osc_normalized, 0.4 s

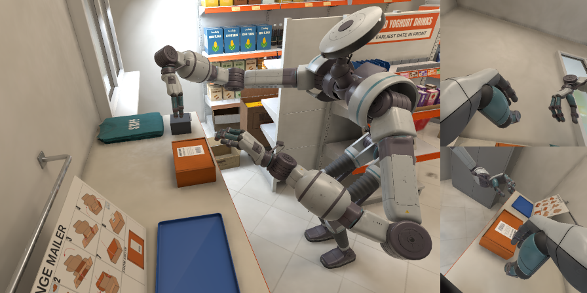R 859 -187 1004, 0 -3 -100, 1 100 -3, 50, tips 21 23 153, 30 93 155, 5 94 155. L 717 109 993, 73 -68 -12, -42 -30 -86, 23, tips 21 -36 153, 30 -80 155, 6 -80 154. Base. Camera 915 1000 1509, -18 -84 -52, -97 23 -3

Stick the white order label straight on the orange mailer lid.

[0.000, -0.005, 0.001, 0.000, 0.000, 0.000, 0.16, 0.000, 0.000, 0.000, 0.000, 0.000, 0.000, 0.000, 0.000, 0.000, 0.000, 0.000, 0.000, 0.000, 0.000, 0.000, 0.61, 0.000, 0.000, 0.000, 0.000, 0.000, 0.000, 0.000, 0.000, 0.000, 0.000, 0.000, 0.000]
